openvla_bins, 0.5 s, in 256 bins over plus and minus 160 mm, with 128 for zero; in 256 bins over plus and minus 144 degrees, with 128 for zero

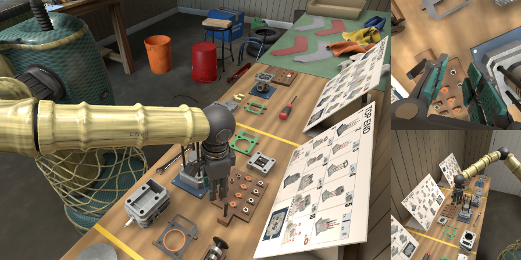R 54 161 685, 4 75 66, -26 -63 73, 35. Base. Camera 655, -4 -75 -66

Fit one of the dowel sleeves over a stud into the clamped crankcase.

129 132 132 128 128 128 79 128 128 128
